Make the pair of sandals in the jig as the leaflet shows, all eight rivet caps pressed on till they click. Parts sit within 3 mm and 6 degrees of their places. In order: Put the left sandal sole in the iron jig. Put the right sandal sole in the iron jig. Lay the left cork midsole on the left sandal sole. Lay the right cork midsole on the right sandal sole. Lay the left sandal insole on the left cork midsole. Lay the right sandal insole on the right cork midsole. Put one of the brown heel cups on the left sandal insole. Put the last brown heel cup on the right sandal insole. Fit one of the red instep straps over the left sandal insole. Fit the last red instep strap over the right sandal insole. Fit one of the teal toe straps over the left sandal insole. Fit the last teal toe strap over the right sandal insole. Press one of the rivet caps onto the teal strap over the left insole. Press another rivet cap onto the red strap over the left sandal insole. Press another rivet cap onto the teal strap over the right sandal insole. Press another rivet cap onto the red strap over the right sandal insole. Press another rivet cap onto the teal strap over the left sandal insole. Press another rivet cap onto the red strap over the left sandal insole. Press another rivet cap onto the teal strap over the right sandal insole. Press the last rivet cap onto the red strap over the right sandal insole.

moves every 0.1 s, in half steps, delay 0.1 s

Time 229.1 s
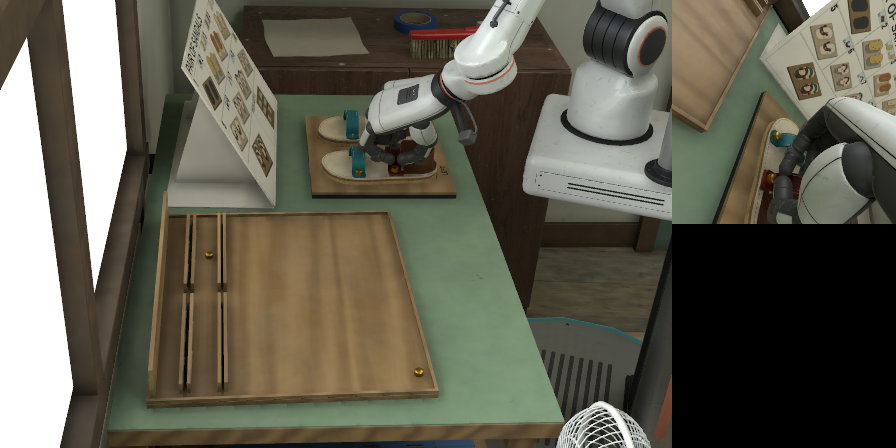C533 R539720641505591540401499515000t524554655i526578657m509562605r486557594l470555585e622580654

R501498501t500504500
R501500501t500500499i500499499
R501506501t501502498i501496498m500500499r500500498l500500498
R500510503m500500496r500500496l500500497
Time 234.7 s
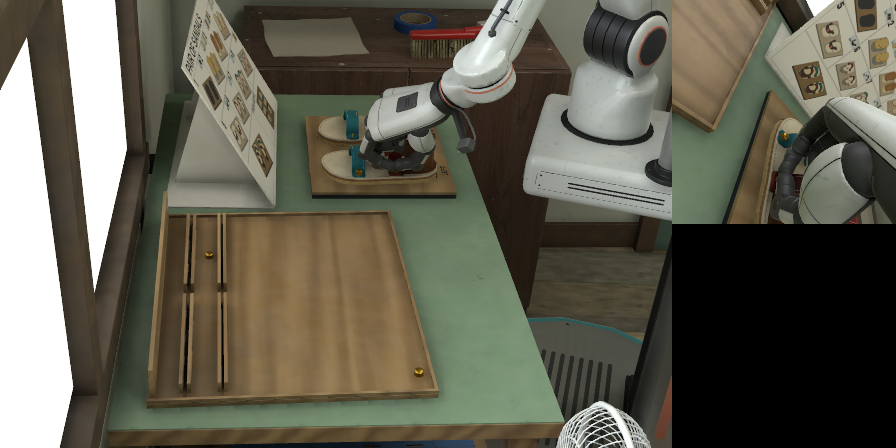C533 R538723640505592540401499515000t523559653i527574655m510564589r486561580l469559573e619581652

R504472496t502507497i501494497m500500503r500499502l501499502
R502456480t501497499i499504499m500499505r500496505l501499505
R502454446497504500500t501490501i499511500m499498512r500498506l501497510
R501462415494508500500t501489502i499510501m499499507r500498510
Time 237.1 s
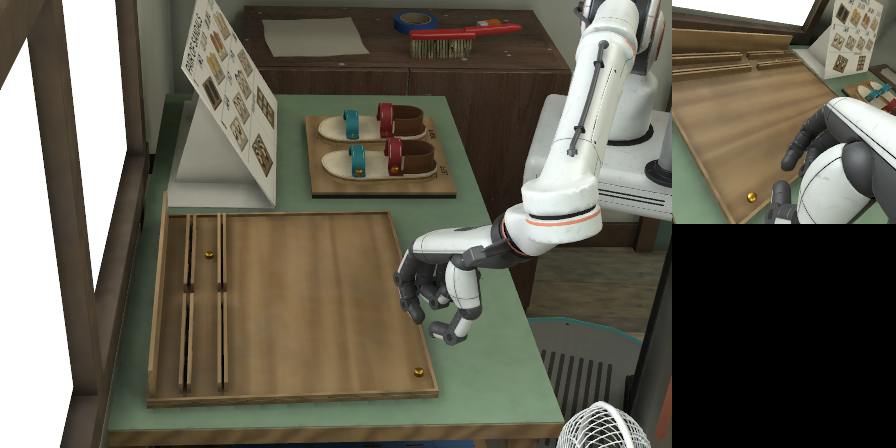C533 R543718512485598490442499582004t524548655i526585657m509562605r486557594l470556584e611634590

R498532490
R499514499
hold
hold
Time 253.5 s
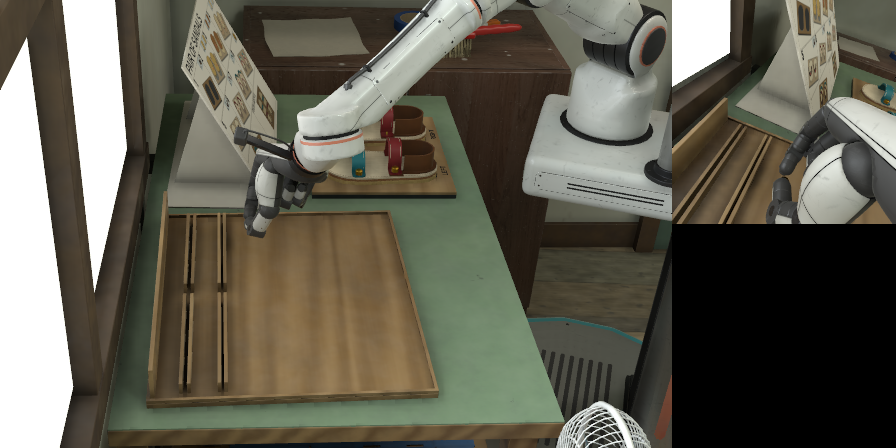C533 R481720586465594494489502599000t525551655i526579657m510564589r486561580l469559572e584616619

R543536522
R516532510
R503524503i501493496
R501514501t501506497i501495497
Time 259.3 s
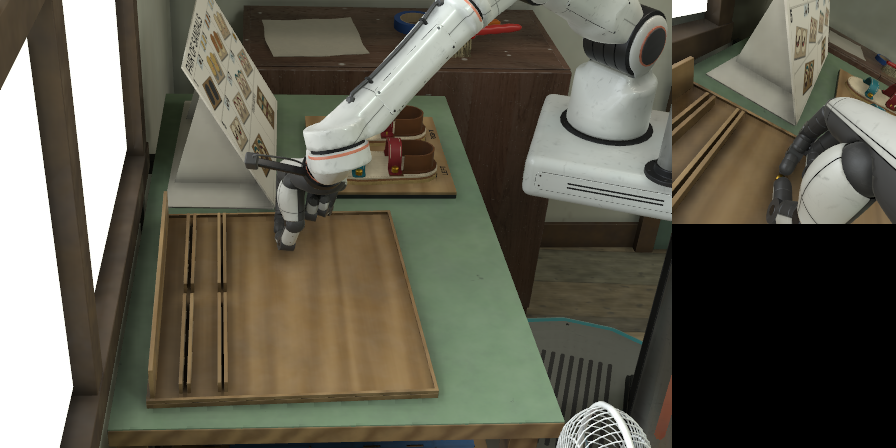C533 R489730590481598498490500599000t524552655i526579657m509562593r486559582l470558575e581621618

R521440536500508500500m500502498r499502498
R538440567500520500500
R550452589500540500500
R556466600500558500500
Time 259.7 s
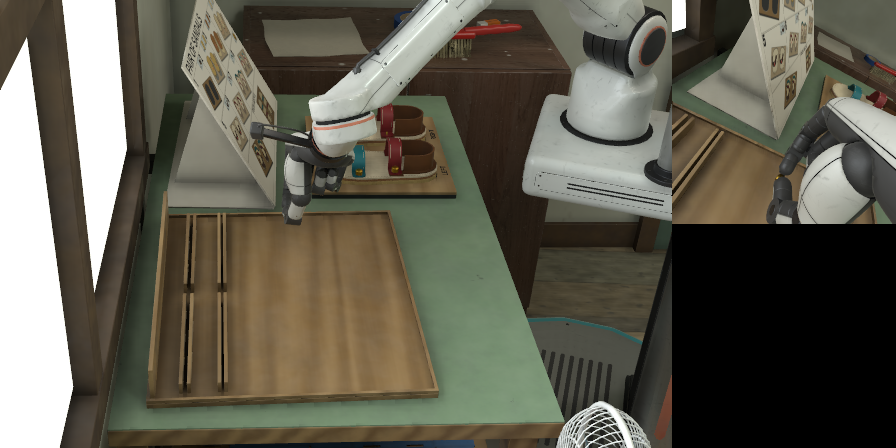C533 R495718600480598500501501600000t524552655i526579657m509564589r486560580l469559573e585609626

R558480602500568497500
R558484602500572497500
R558486602501574499500
R556488600503574497500
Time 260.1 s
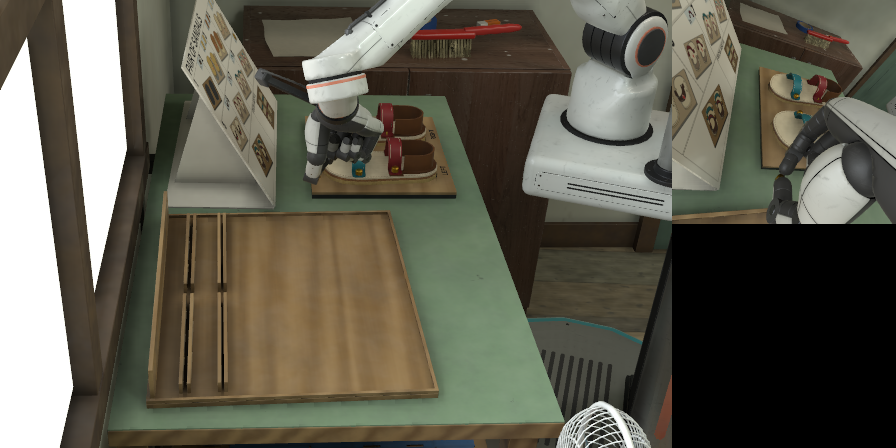C533 R505714619481598506542502591000t524552655i526579657m509564589r485560580l469559573e585605633

R555490602501574496500
R555490602500572497500
R558488602501572499500
R558488602501572499500
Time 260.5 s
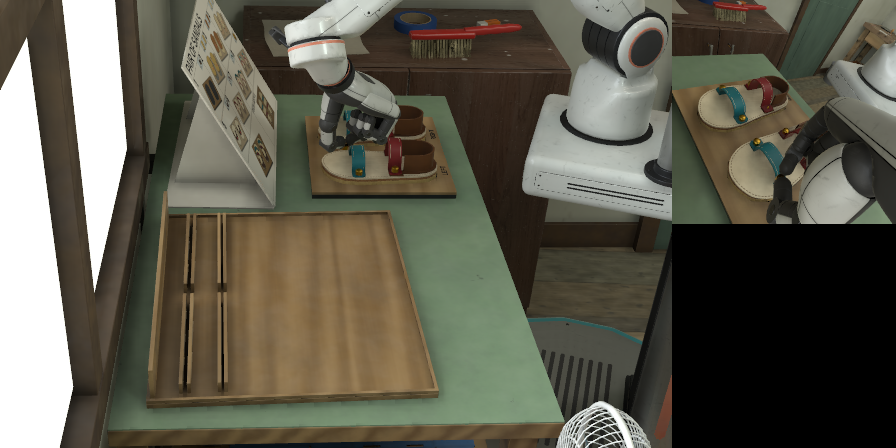C533 R517712641487598514583503556000t524552655i526579657m509564589r485560580l469559573e584600644

R558494605500572497500
R556502606500566497500
R555520602501550499500
R550534586500532500500
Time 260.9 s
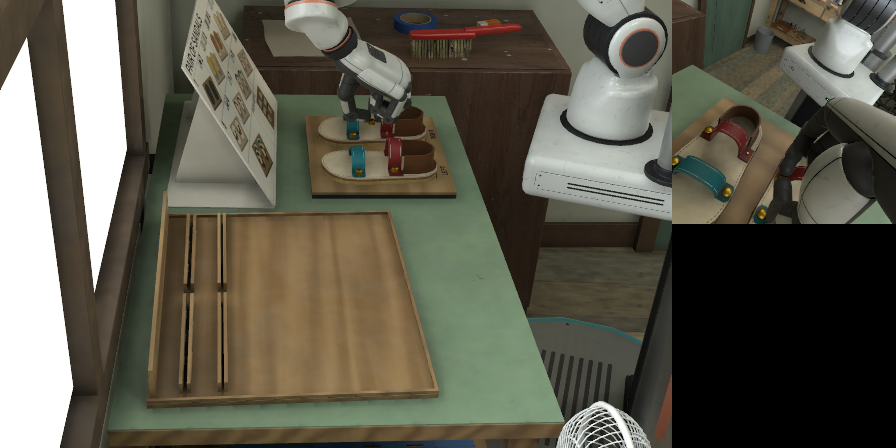C533 R529711664496598519600503508000t524552655i526579657m509564589r485560580l469559573e586595658

R532542553500516500500
R513540521
R503526503
hold
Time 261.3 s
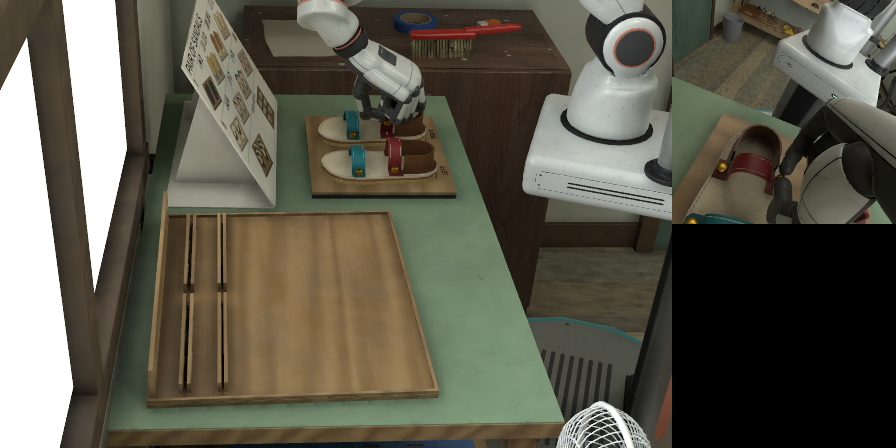C533 R536720676499598519600503492000t525552655i526579657m509564589r485560580l469559573e585596665

hold
hold
hold
hold
R501502501
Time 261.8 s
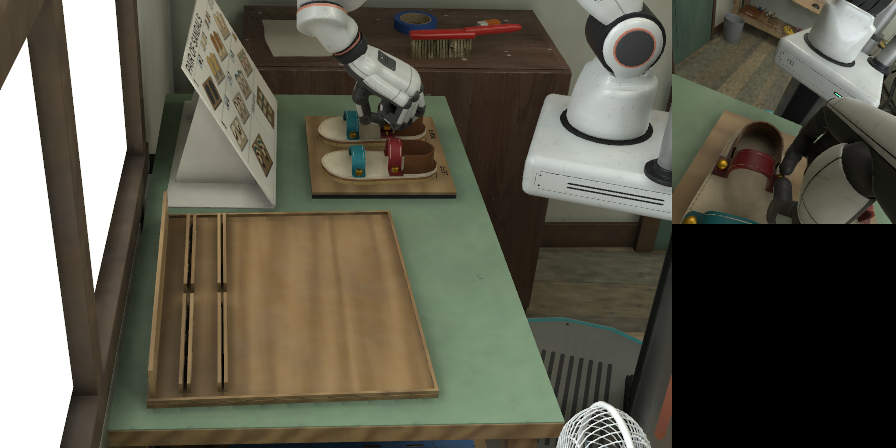C533 R536721676499598519600503493000t525552655i526579657m509564589r485560580l469559573e585596665

R503504503
R503506503
R504504501
R503504500
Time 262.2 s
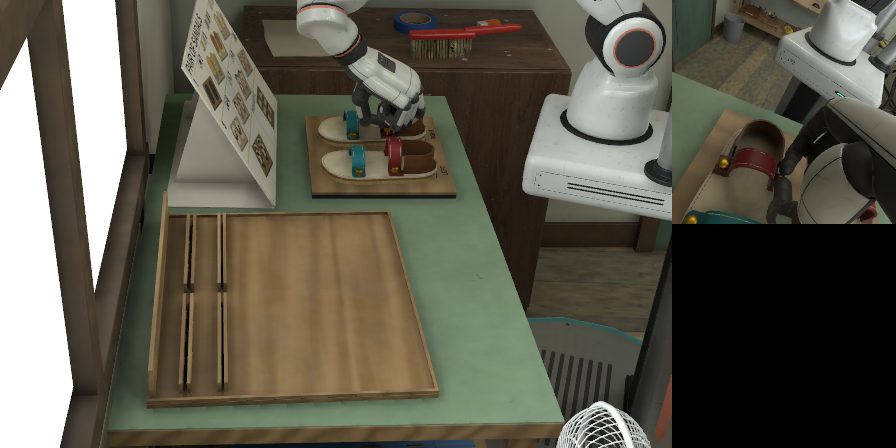C533 R536722676499598519600503493000t525552655i526579657m509564589r485560580l469559573e585596665

R503504500
R501504501
R501504501
hold
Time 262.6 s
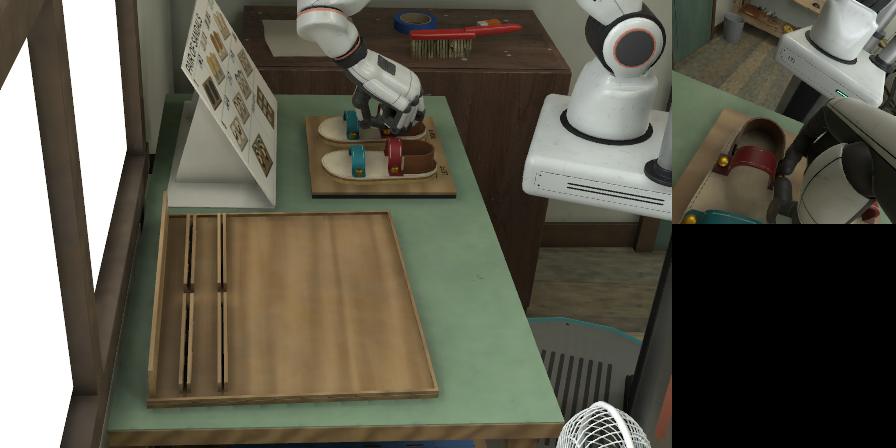C533 R536723676499598519600503493000t525552655i526579657m509564589r485560580l469559573e584596665

hold
hold
R503502503
R501508501
R503510500
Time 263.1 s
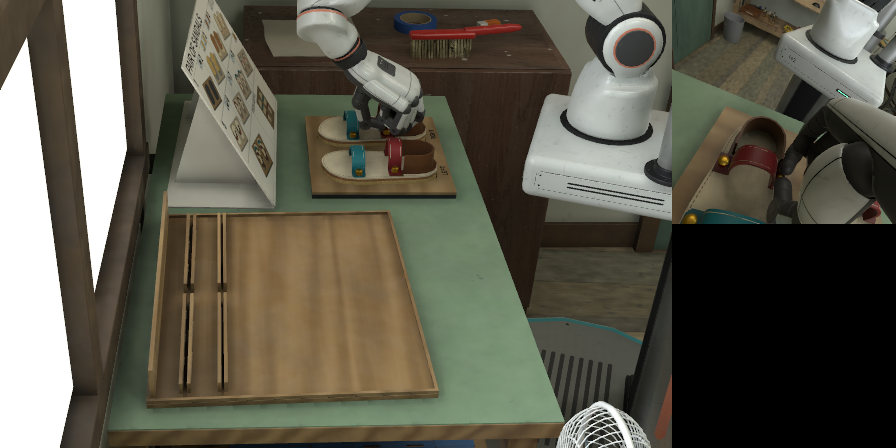C533 R536723676499598519600503493000t524552655i526579657m509564589r485560580l469559573e584597665

R501512501
R501510501
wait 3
R501502501t501510496i502491496
R501496501m500500501r500500501
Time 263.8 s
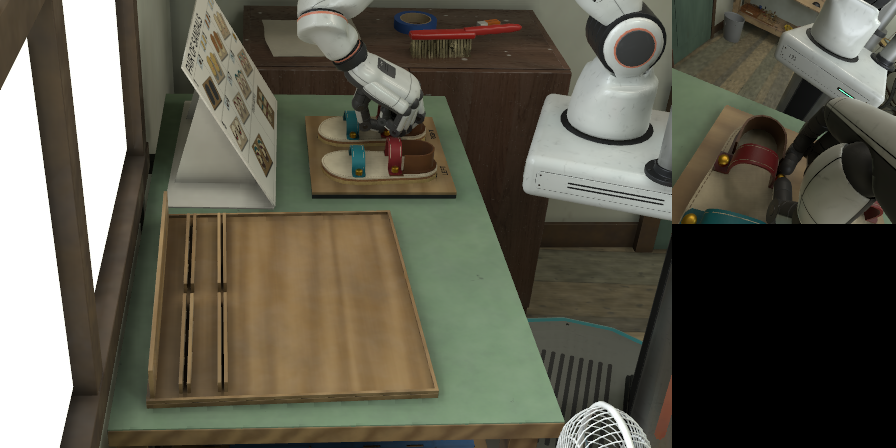C533 R536724676498598519600503493000t525552654i526579656m509564589r485560580l469559573e584597665

R501494501t500503498i500497498r500500501
R501492501t500499500i500500499m500500499r500500499
Rt500498499i500501499m500500499r500500499
Rt500497500i500503500
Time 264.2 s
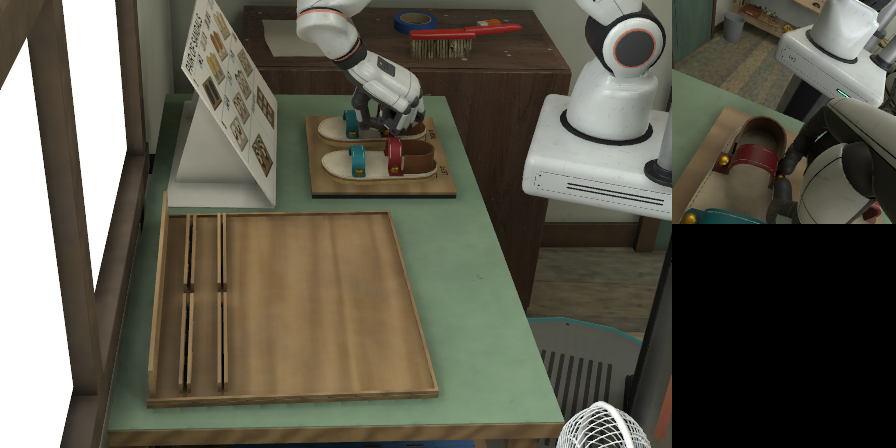C533 R536723676499598519600503493000t524552655i526579656m509564589r486560580l469559573e584597665

R503496503t500497500i499504500
R503490503t500497500i499504500
R504464501t500499500
R503434500i500502500
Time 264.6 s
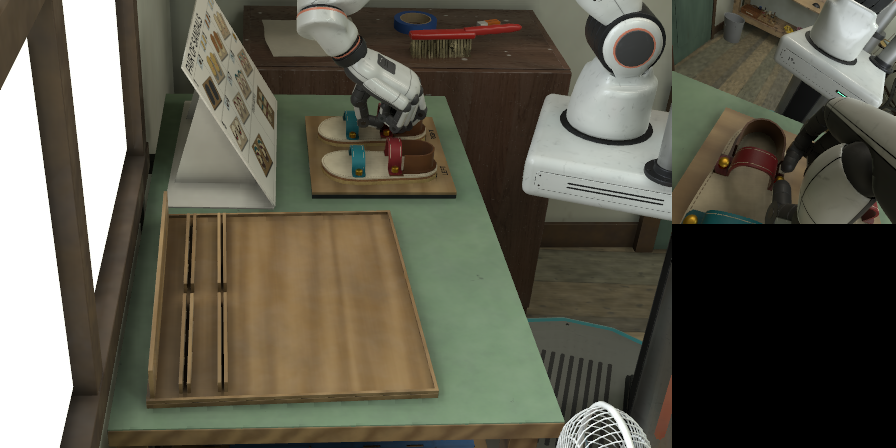C533 R536722676499598519600503493004t524548654i525584656m509564589r486560580l469559572e585596665

R501412501m500500501r500500501l500500501
R501406501m500499507r500499502l501497504
R501410501i500500501m500499508r500498508l501497507
R503424500m499500508r500498506l501499505
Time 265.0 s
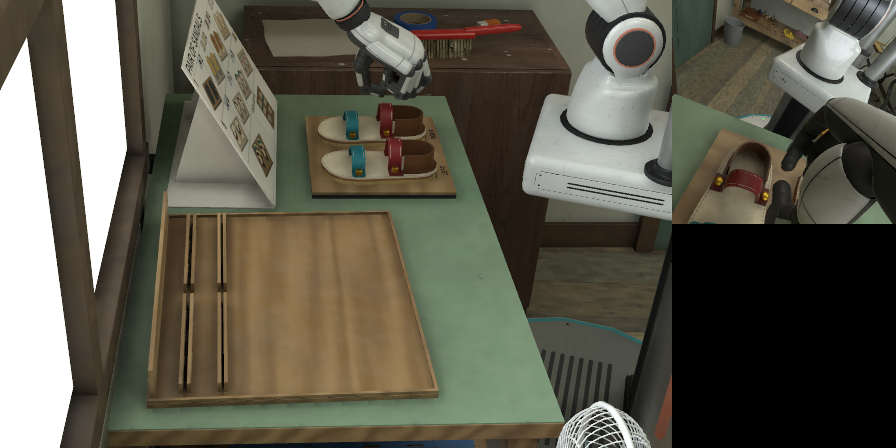C533 R536701676498598519600504493005t524548654i525585656m509563595r486559584l469556577e595589665

R501454501m499500508l500500503
R501484501m500500503r500500503l500500502
Rm500500503r500500503l500500502
Rm500500503r500500503l501500502
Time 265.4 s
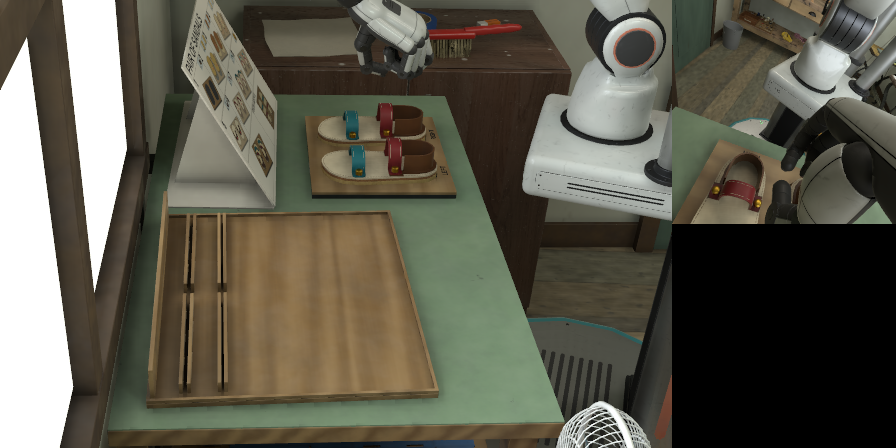C533 R536695676498598519600503493005t524548654i525585657m509563601r486558589l469556581e597588665

Rm500500503r500500503l501500502
Rm500500502r500500503l501500502
Rm500499502r500500503l500500502
Rr500499502l500499502
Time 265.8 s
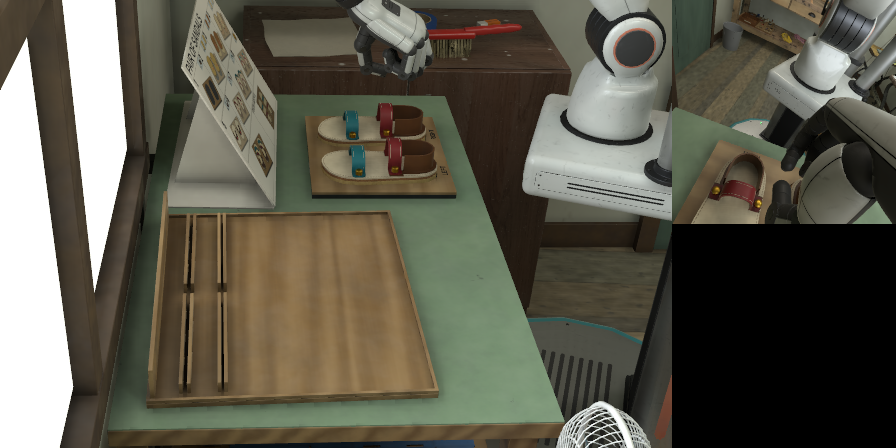C533 R536695676499598519600503493004t524548654i525585657m509562605r486558593l470556583e597588665

hold
hold
hold
hold
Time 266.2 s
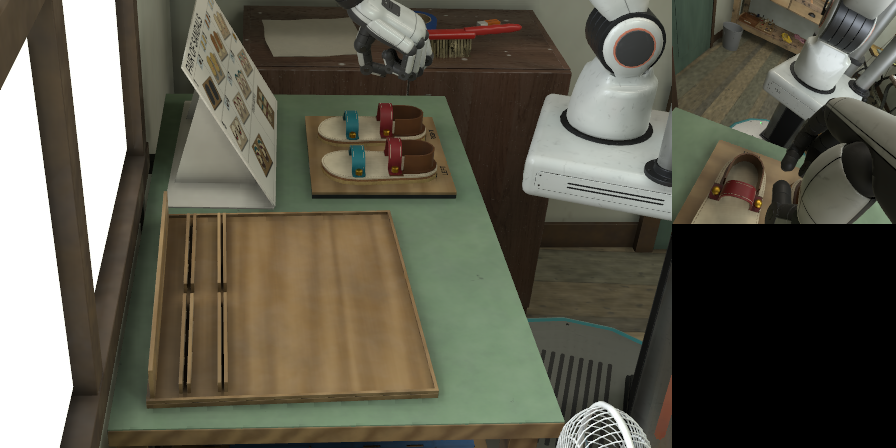C533 R536695676499598519600503493004t524548654i525585657m509562606r486557594l469555584e597588665

hold
hold
hold
hold
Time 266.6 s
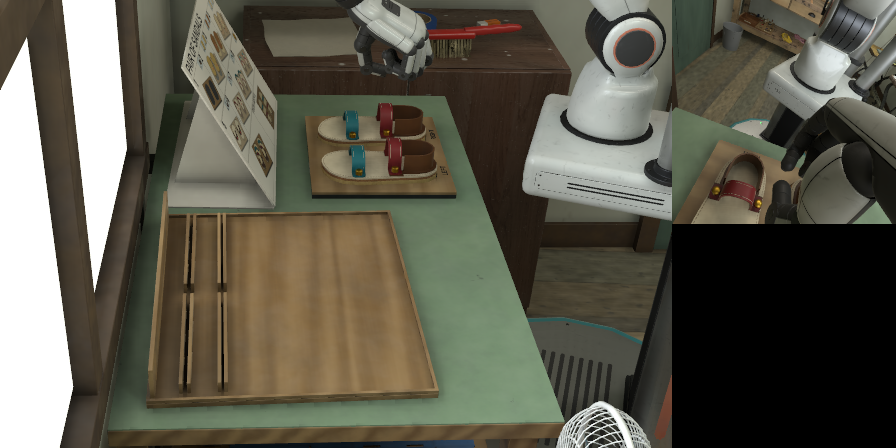C533 R536695676499598519600503493004t524548654i525585657m509562606r486557594l469555584e597588665

done
